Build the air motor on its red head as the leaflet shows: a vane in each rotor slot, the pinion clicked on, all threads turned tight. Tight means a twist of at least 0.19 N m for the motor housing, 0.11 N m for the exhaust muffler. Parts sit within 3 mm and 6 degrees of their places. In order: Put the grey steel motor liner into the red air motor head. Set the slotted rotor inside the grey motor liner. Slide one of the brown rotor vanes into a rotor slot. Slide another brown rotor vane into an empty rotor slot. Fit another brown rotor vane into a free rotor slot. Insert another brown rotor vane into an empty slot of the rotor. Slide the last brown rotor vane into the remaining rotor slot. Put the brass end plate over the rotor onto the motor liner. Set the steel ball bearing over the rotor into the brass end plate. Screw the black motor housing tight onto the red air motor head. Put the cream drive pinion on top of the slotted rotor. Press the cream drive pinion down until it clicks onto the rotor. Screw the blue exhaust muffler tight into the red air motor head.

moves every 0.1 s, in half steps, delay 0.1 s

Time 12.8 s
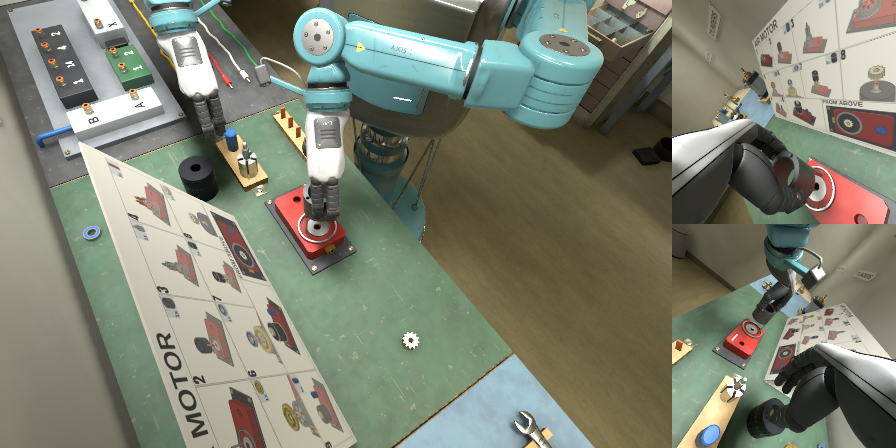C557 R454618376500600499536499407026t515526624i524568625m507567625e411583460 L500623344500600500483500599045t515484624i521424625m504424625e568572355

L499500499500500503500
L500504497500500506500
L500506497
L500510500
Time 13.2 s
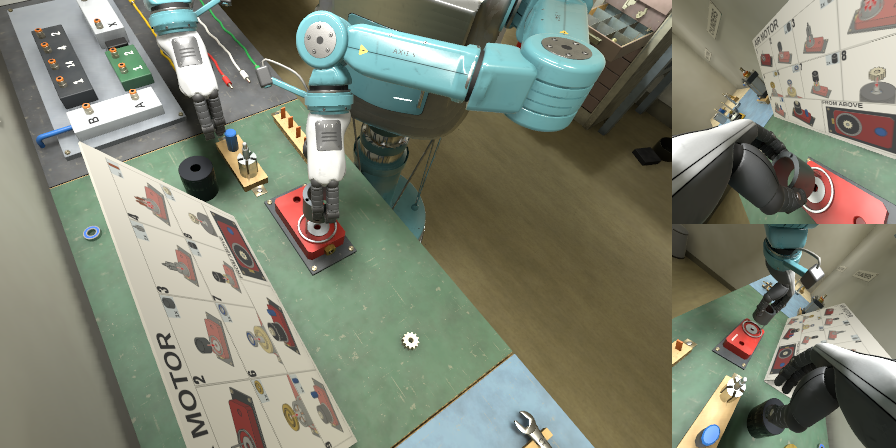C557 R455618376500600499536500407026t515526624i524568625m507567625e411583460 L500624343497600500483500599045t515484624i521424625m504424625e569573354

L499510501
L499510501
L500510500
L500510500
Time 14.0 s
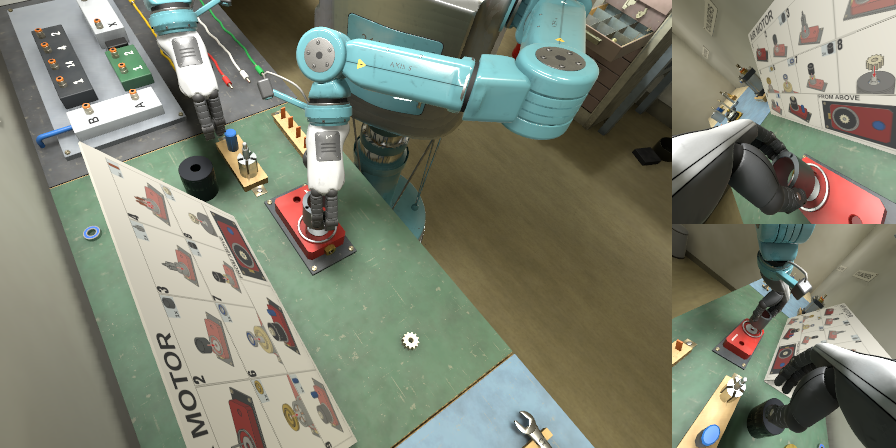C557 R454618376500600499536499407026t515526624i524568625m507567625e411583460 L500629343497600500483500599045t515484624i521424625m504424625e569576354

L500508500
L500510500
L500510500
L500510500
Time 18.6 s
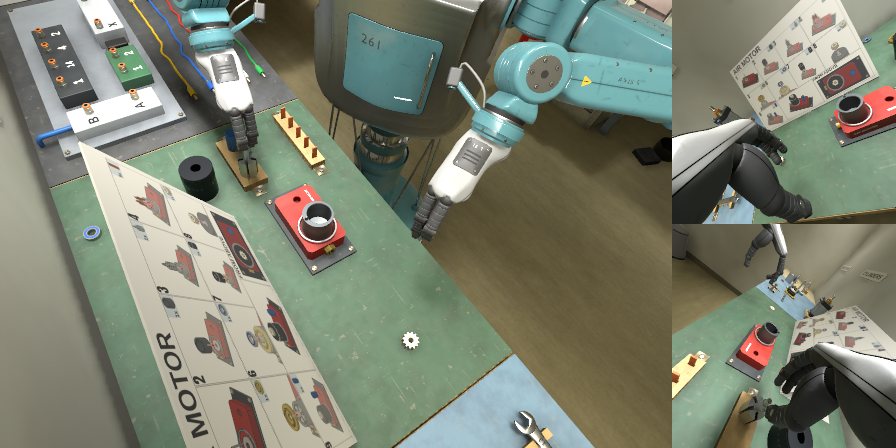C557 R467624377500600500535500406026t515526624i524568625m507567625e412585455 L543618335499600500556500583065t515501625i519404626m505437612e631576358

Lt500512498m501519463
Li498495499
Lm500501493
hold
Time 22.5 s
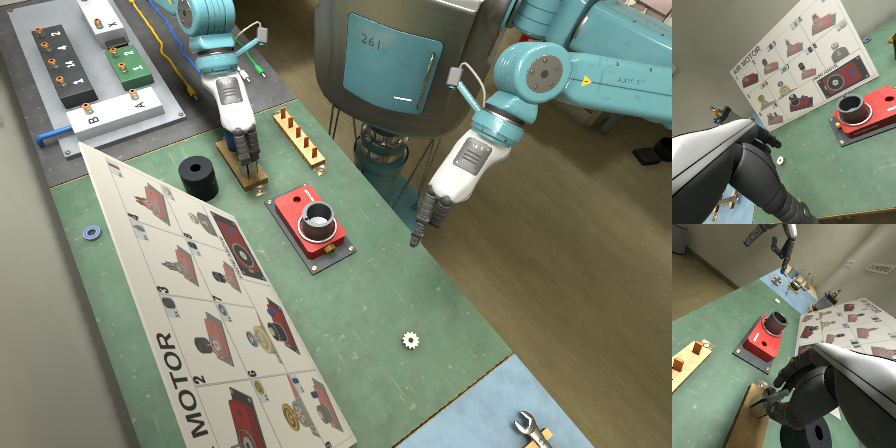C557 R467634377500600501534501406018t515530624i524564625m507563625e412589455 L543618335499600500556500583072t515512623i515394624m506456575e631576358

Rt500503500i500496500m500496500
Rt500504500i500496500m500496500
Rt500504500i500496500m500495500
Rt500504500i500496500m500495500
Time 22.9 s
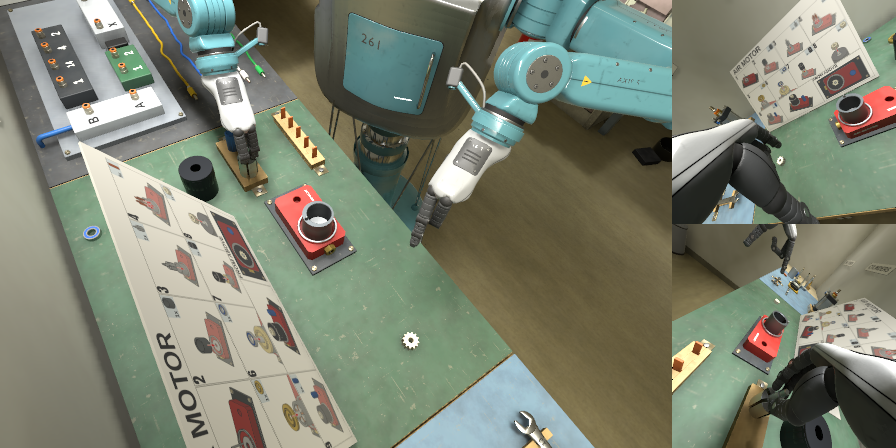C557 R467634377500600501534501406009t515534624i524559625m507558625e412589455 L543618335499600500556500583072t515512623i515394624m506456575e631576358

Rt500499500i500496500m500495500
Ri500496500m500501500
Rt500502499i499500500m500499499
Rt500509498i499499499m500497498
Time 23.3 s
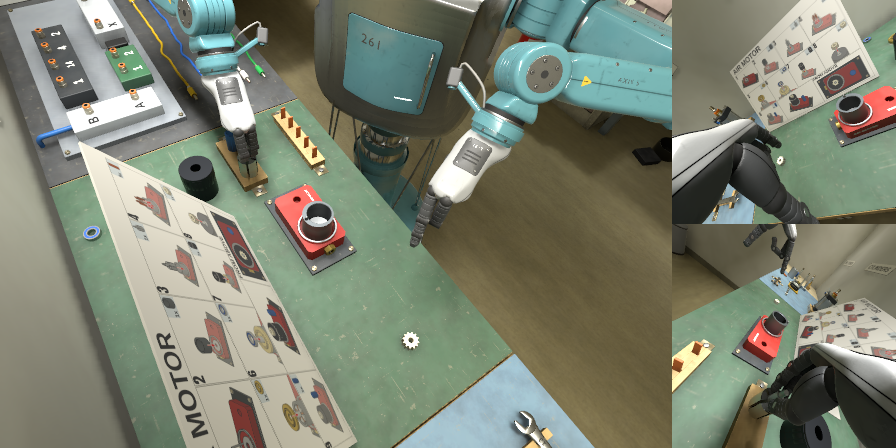C557 R467634377500600500534501406007t515534624i524555626m507556625e412589455 L543618335499600500556500583072t515512623i515394624m506456575e631576358

Rt501512497i499496498m499494498
R500496500
R500480500
R501460499t500509497i499495498
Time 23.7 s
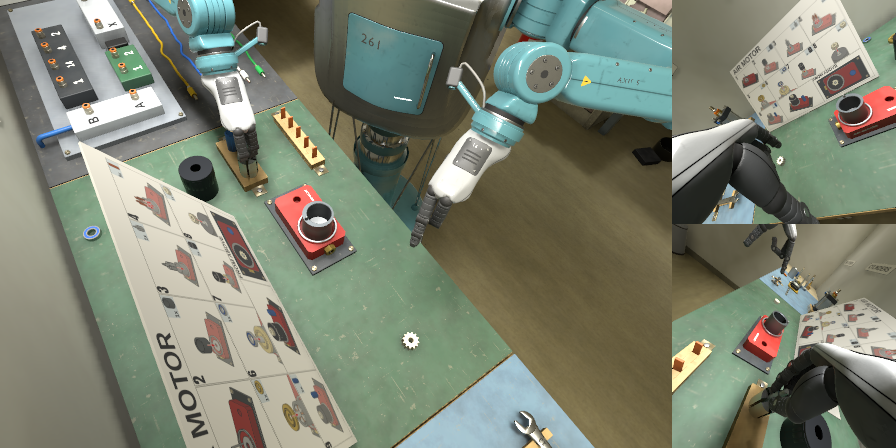C557 R466633377500600501534501406003t516537624i524556625m506554625e412589455 L543618335499600500556500583072t515512623i515394624m506456575e631576358

R504436496500502500500t500510497i498494498e500466492
R512416489500506500500t500511496m500495497
R529400472500508500500t500513496i498493498m500494497
R548398454500510500500
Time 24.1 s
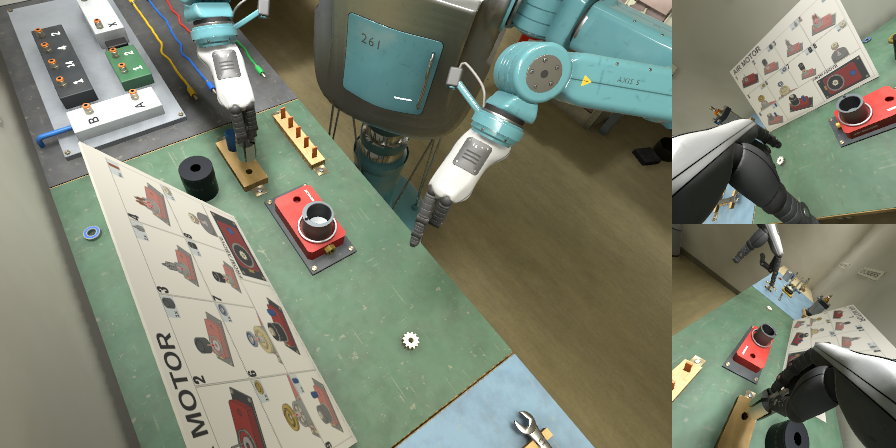C557 R469616374500600501531501405002t516537624i524556625m506554625e414581450 L543618336499600500556500583072t515512623i515394624m506456575e631576358

R566416433500510500500m500493497
R579442421500510500500e560454398
R588474413500510500500e573466397
R589502414499510501500e578482405
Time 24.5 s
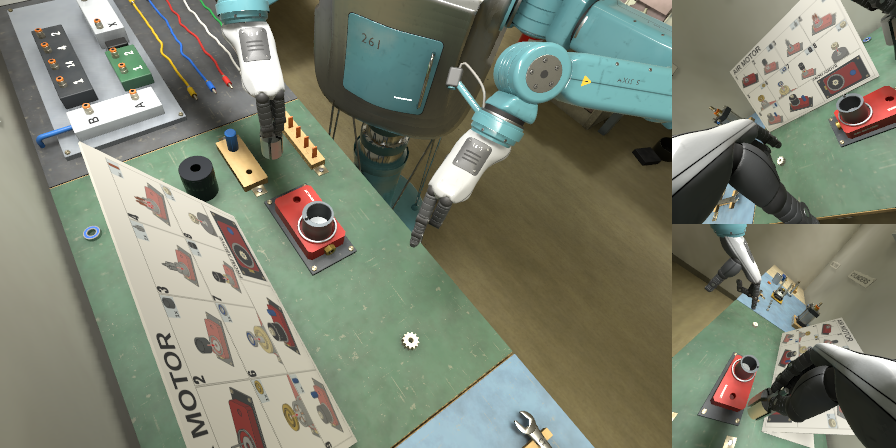C557 R486603358500600501523501403002t516537624i524556625m506554625e426572428 L543618335499600500556500583072t515512623i515394624m506456575e631576358

R581536420497510500500
R566558433497508500500
R539564460499506499500
R516552482499504499500 L500500500
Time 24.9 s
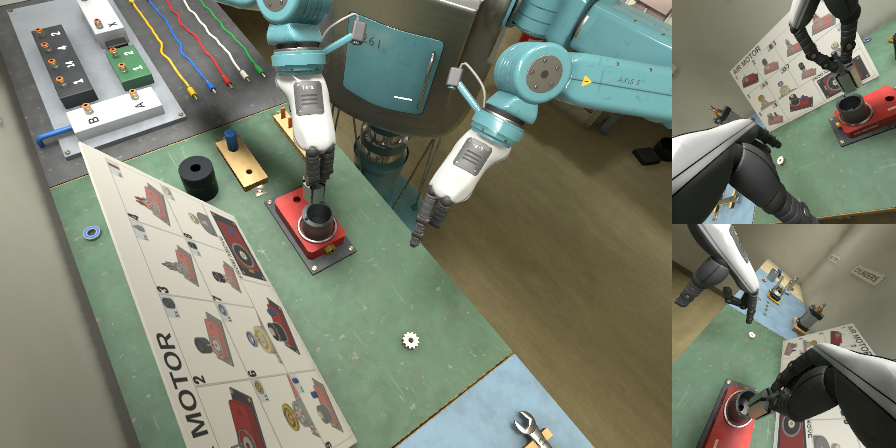C557 R500613344500600501518501402002t516537624i524556626m506554625e440575414 L544618335499600500556500583072t515512623i515394624m506456575e631576358

R503530494
hold
R500500500499500501500
hold
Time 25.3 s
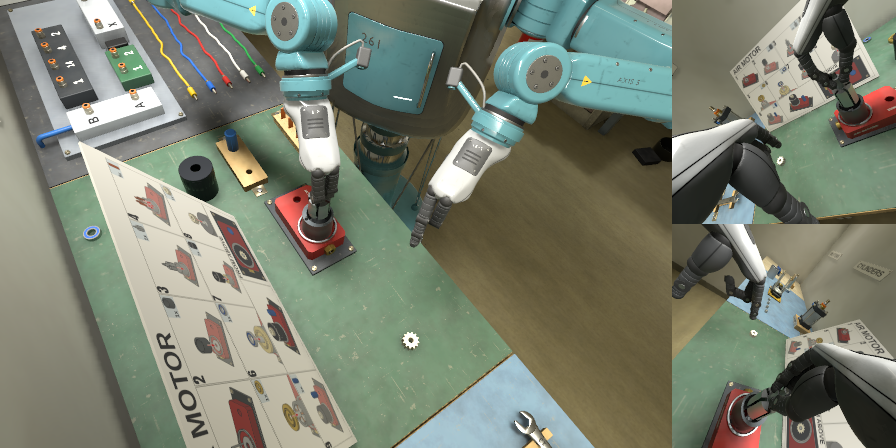C557 R500617343500600501517501401002t516537624i524556626m506554625e440577414 L543618335499600500556500583072t515512623i515394624m506456575e631576359

hold
hold
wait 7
R500498503497496500500 Lt500491502i500510502
R500500506492484500500 Lt500485502i500515502
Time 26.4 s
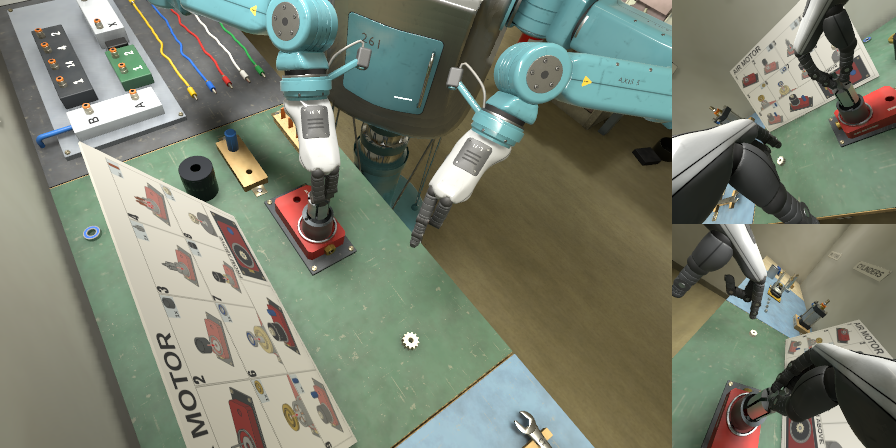C557 R500617343499600500517500401002t516537624i524556626m506554625e440577414 L543618335499600500556500583072t515512623i515395624m506456575e631576358

R501504507489480500500 Lt500485501i500516501
R500508503493488498500 Lt500489500i500512500
R500510500 Lt500491500i500511500
R500510500 Lt500489500i500512500
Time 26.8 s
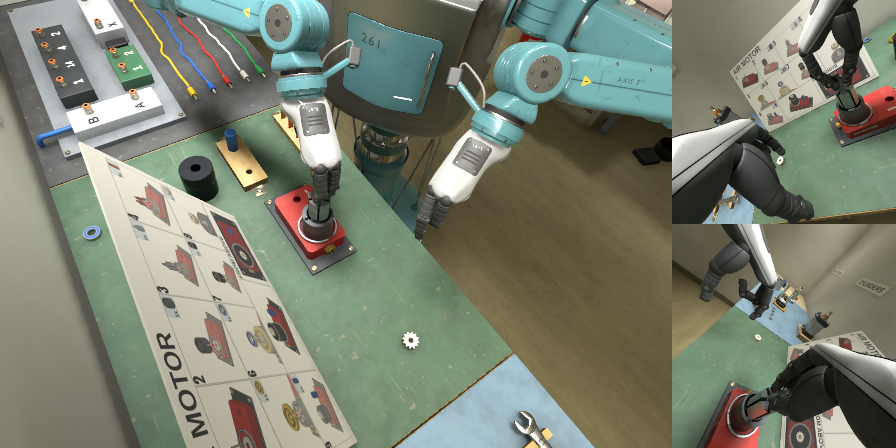C557 R500618344500600494527494404002t516537624i524556626m506554625e437580416 L543618335499600500556500583045t516495625i515414625m506456575e631576359

R501510501 Lt500490500i500512500
R501510501t499513495 Lt500491500i500512500
R500510500 Lt500491500i500512500
R500510500 Lt500491500i500511500
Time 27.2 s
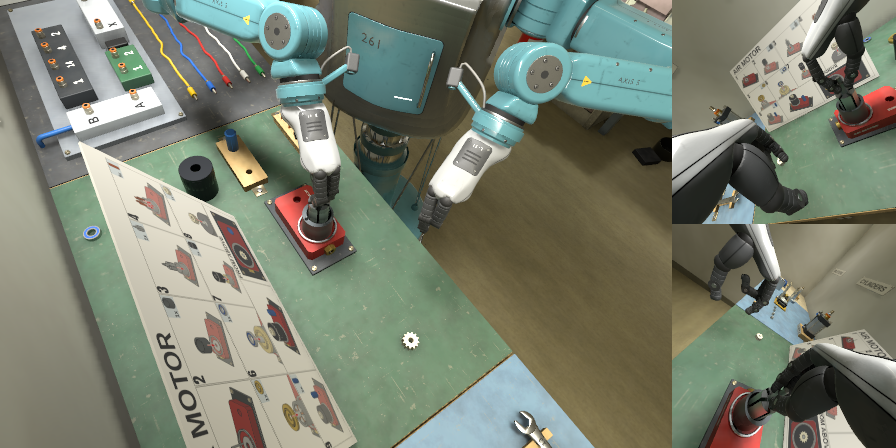C557 R500621344500600495527495404002t516537624i524556626m506554625e437581416 L543618335499600500556500583028t516484625i515427626m506457574e631576358

R500508500e497498500 Lt500489500i500506500
R500510500e497498500 Lt500497499i500503499
R500510500 Lt500491497i501510497m500500499
R500508500 Lt500496500i500501500m501500500
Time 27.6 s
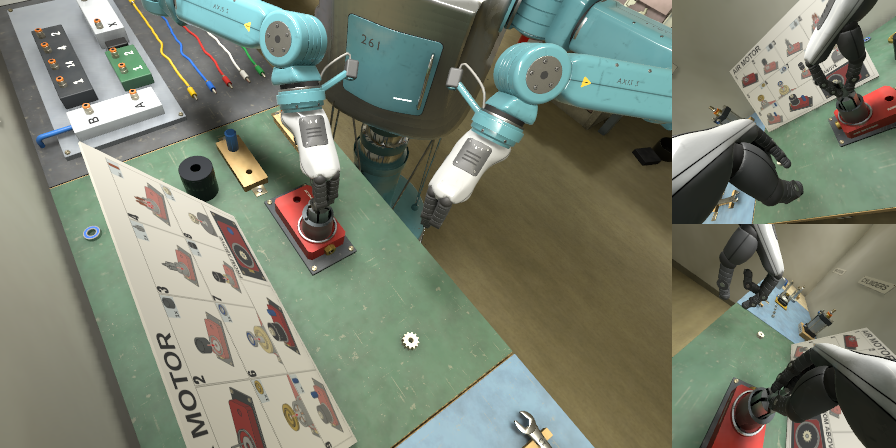C557 R500624344500600495527495404002t515538624i524556626m506554625e436582416 L543618335499600500556500583012t516474624i516438625m506457574e631576358

R500510503
R500510500 Lt499499501
R500510500 Lt500494498i500506498m500500499
R500510500 Lt500499500i499500500m499500500
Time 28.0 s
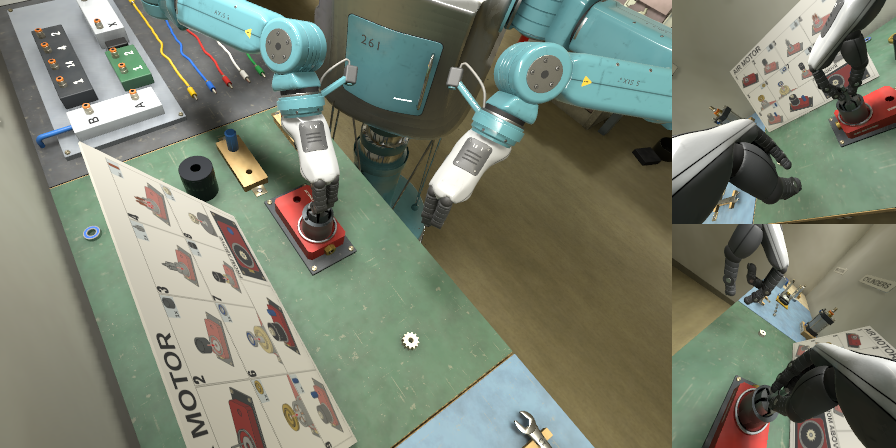C557 R500626344501600495527495404002t515538624i524556626m506554625e436583416 L543618335499600500556500583007t515470625i516438625m507457574e631576358

R500510500
R500510500
R500510500 Li500498500
R500508500 Li500499500
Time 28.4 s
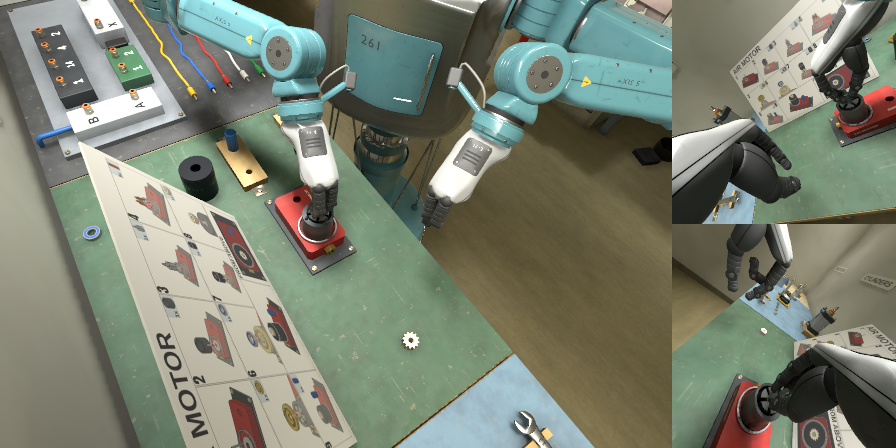C557 R500628344500600495527495404002t515537624i524556625m506554625e436584416 L543618335499600500556500583006t515468624i515439625m506456574e631576358

Rt498512496
hold
hold
R500498500
hold
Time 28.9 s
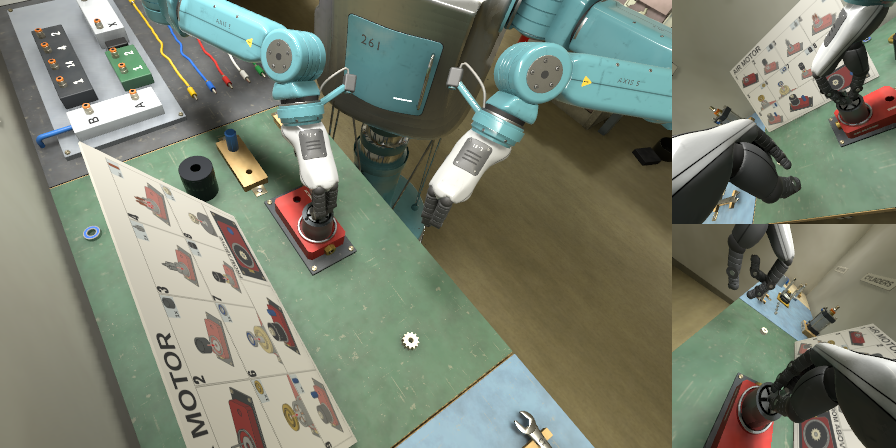C557 R500629344500600495527495404002t515537624i524556625m506554625e436585416 L543618335499600500556500583006t515469625i516439625m506456574e631576358

hold
hold
R500502500500498500500t499508498i499496499m500496498 L486500517500512500500
Rt500501500i500499500m500499500 L471502536500524500500
R499502501500496500500t500499500i500501500m500501500 L453506561499538501500
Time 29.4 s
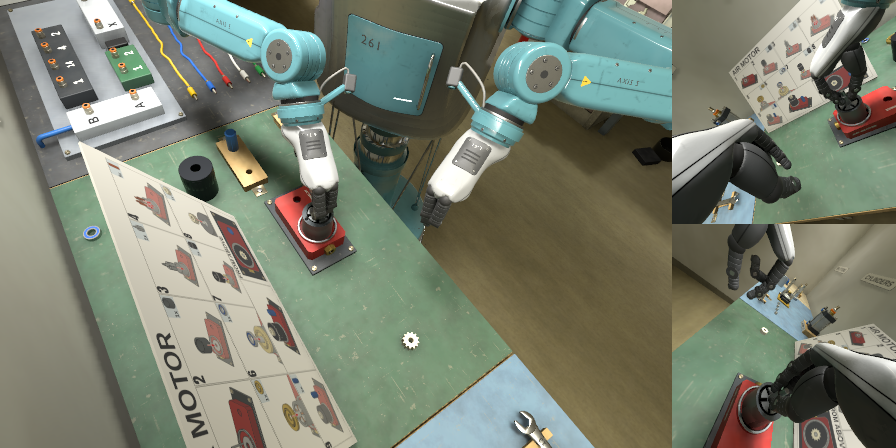C557 R500629344500600494527495404003t515537624i524556626m506554625e436585416 L541618338499600500561500579006t515469625i516439625m506456574e630576358

R500500500t500499500i500502500m500502500 L438508579497550503500
R501488501500500500500t500498500i500502500m500502500 L429510590497558503500
R500470503500504500500t500498500i500502500m500503500 L426510593498560504500e445496480
R497454503500500500500t500493499i500507499m500510499 L425510595498560504500
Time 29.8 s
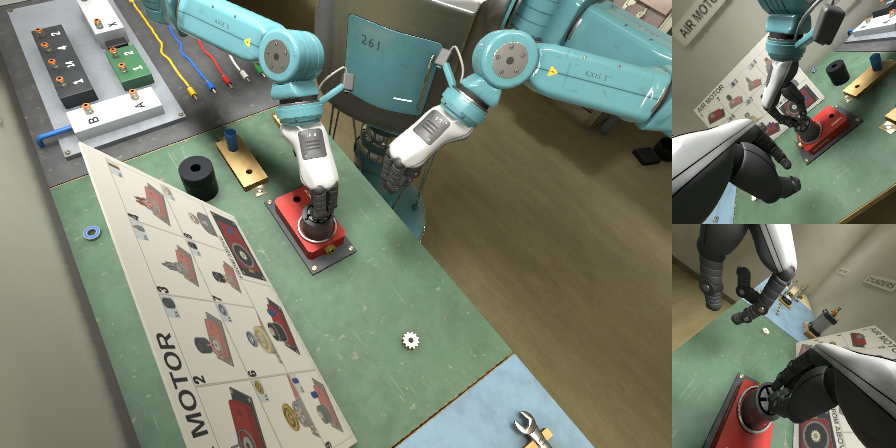C557 R500627344500600494528495404008t515535625i524558626m506556626e436583416 L528620355498600498586503551006t515469625i516439625m506456574e621577354

R487448504500494500500m500511499 L426510596500562503500
R453454515501484501500t500495500i500505500m500507500 L425514595501562504500
R416466528503474500500 L426514593503560506500
R395478537503468500500 L426516593501560504500
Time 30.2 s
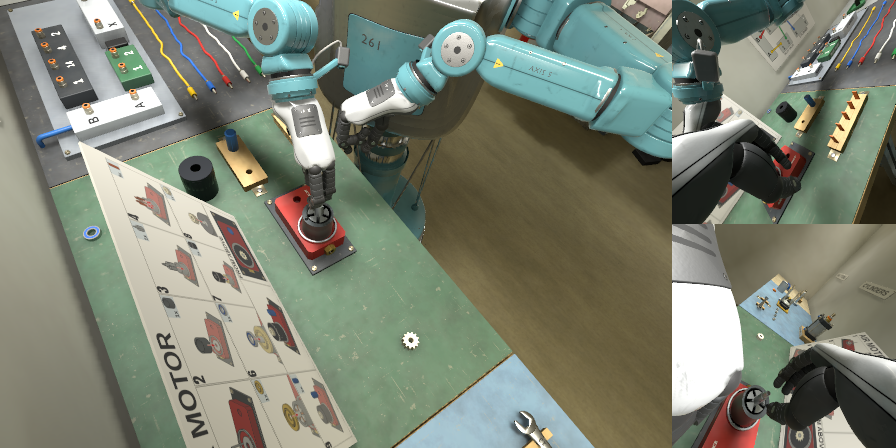C557 R496618346500600495533495406022t515529624i524565625m506566625e433580419 L514622373495600499599505513006t515469625i516439625m506456574e608578350

R387488539503466500500m500499500 L425518592501560504500e402512497
R387496539503464500500 L425520592503560506500
R386498540504464502500 L427524592503560506500
R386502540503464503500e471510553 L429528590501562504500
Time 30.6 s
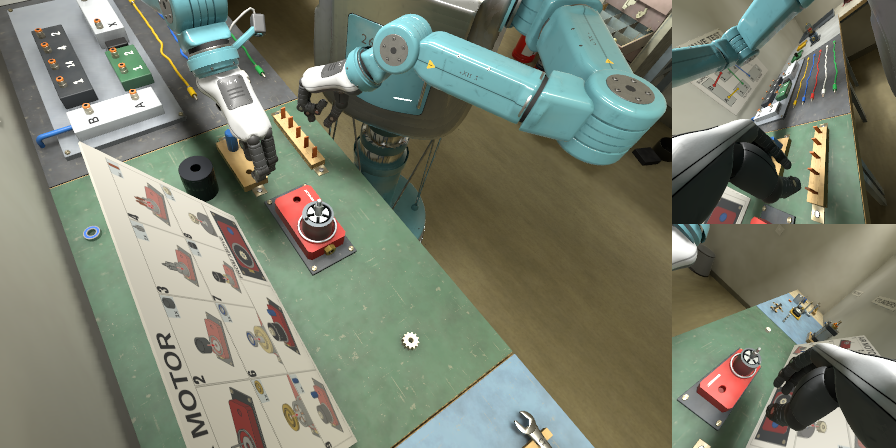C557 R470615355502600497558497419022t515528624i524565626m506565625e419584437 L495627396492600504593509464006t515469625i516439625m506456574e582583350

R387504539503464503500e478506543 L430534586501560504500
R392508537503466503500e485508534 L442544570503554503500
R402510533501470501500e491508522 L458550551503544503500
R426512527501476501500 L480548528503526503500
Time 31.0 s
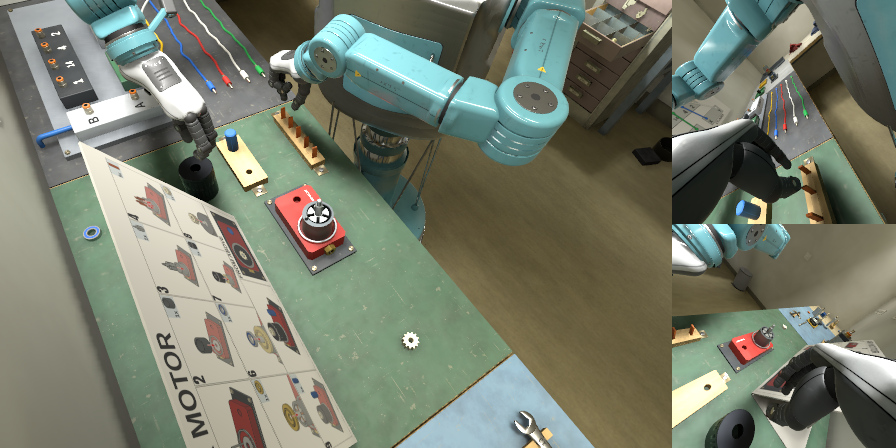C557 R446616363501600499576499436022t515528624i524565626m506565625e415585445 L482635413494599509570511429006t515469625i516439625m506456574e562593357

R452514519503482503500 L494542508
R476510507 L501524499
hold
R500500500
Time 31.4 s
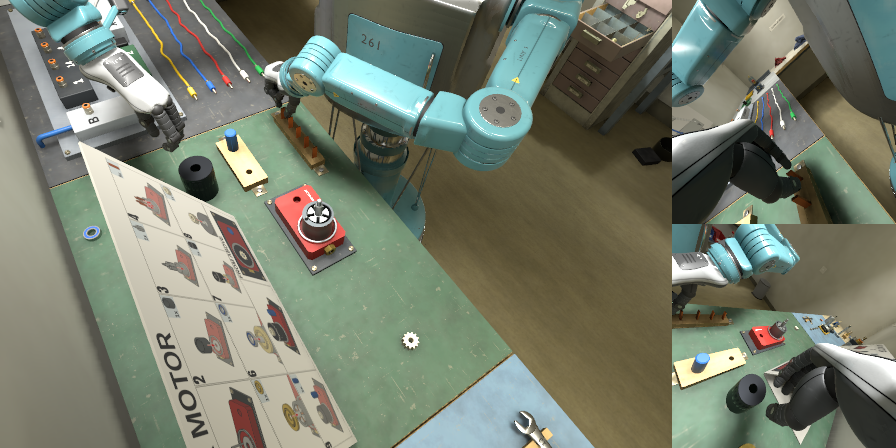C557 R437618366500600500583500444022t515528624i524565626m506565625e415586446 L480642415493599511564512424006t515469625i516439625m506456574e561597358

R500498500500500500500
R500500500
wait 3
Rt500499500i500502500
Rt500491502i499512502m499493496
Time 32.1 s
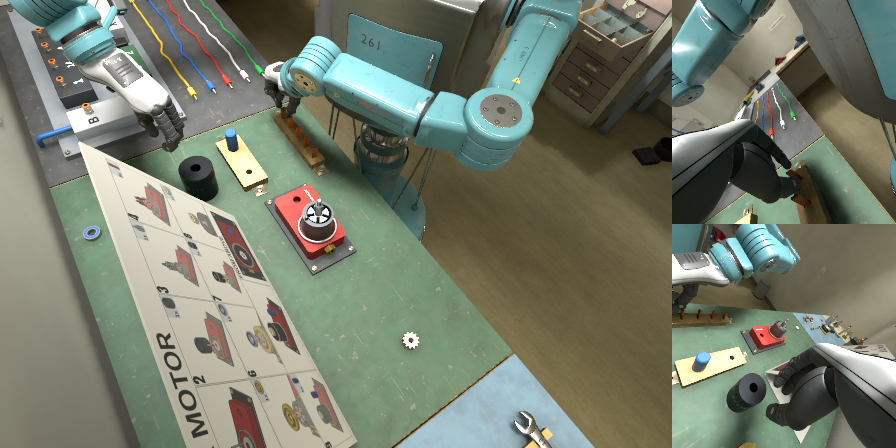C557 R437618367500600500583500444023t515528624i524566626m506565625e415586446 L480642415493599510564512424006t515469625i516439625m506456574e561597358

Rt500477502i497526502m499479476
Rt500467499i494532499m500478459
Rt501470497i495527496m501488462
Ri494515496m501500476
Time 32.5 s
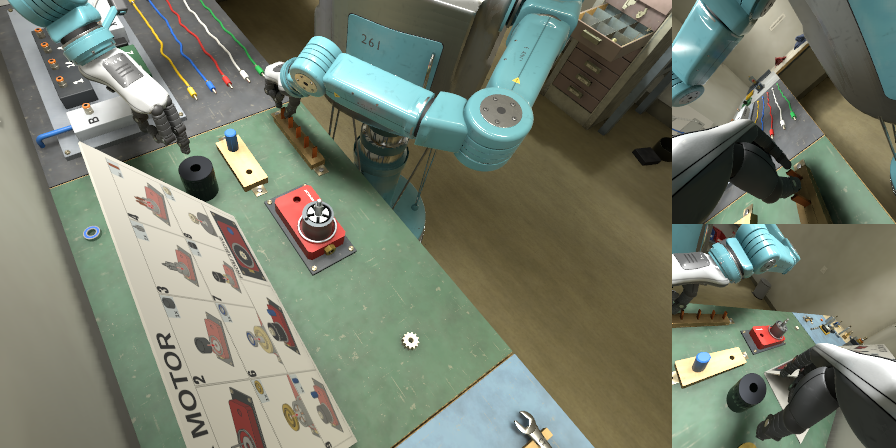C557 R437618367500600500583500444059t515496625i519599626m506542586e415586446 L480642415493599510564512424006t515469625i516439625m506456574e561597358

Rm500501489
Rt500497499
Rm500500498
hold
hold
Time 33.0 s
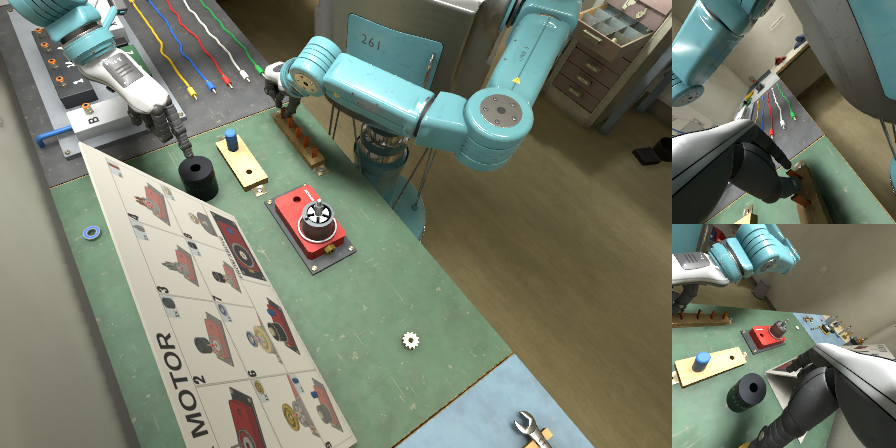C557 R437618367500600500583500444072t516487623i515605624m506544575e415586446 L480642415493599510564512424006t515469625i516439625m506456574e561597358

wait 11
L497500500t500494500i500504500
L496500501
Lt500494500i501505500
Lt500495500i501505500
Lt500495500i501504500
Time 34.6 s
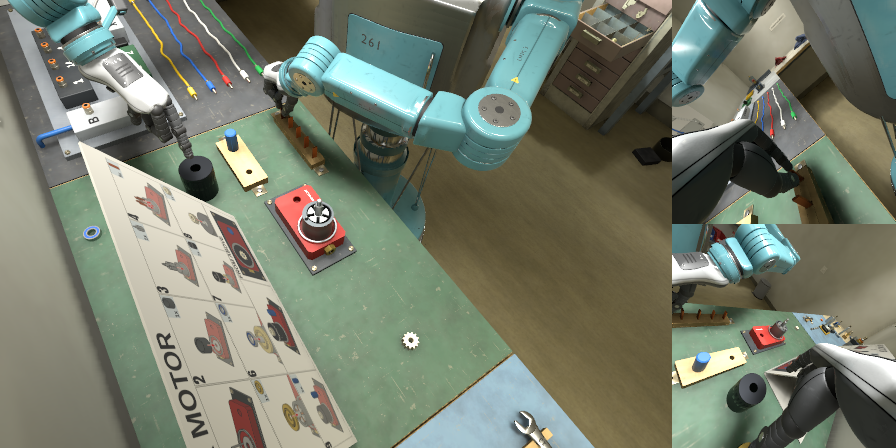C557 R437618367500600500583500444072t516487623i515605624m506544575e415586446 L480642415493599510564512424000t515463625i516443625m506456574e560597358

L500498500t500495500i500505500
L500484500t500497499i500502499
L500468497t501494497i501506497m500500498
L503450486500496500500t501490496i502509496m501500497
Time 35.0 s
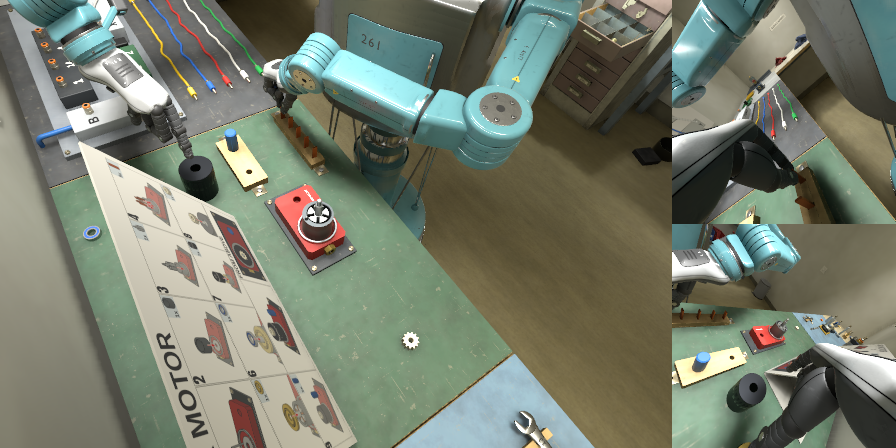C557 R437618367500600500583500444072t516487623i515605624m506544575e415586446 L480640415493599510564512424000t515460625i516446626m506456574e560596358

L512440469500492500500m501500497
L523440437500490500500m500500497e543462475
L532448409500488500500m500500497
L535458392500486500500m500500497
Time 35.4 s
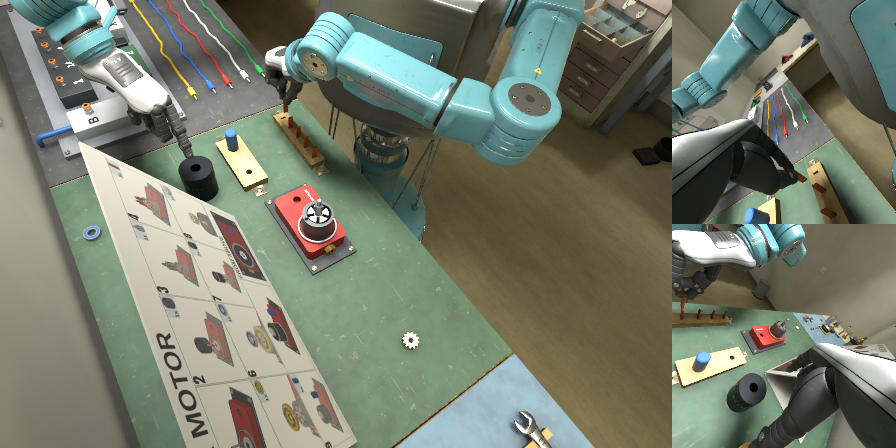C557 R437618367500600500583500444072t516487623i515605624m506544575e415586446 L483628405492599510569512428000t515459624i517446625m506456570e565590355

L538468386500486500500
L539478385499486499500m500500497
L539484385499486499500
L538488383500486500500m500500497e553496491
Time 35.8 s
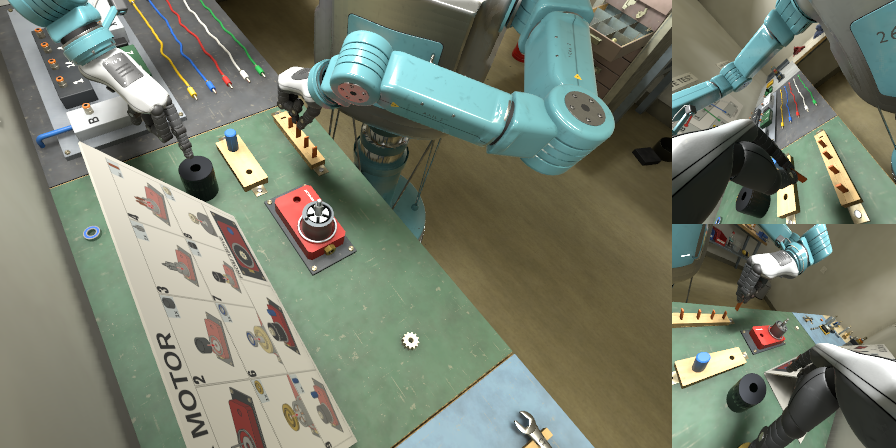C557 R437618367500600500583500444072t516487623i515605624m506544575e415586446 L492621377491599508577512437000t515459624i517446625m506456566e583588350

L539492385500486500500e547496494
L538498389499486499500m500499497e538498497
L535502397499486499500e528502498
L526506420500490500500e518504499
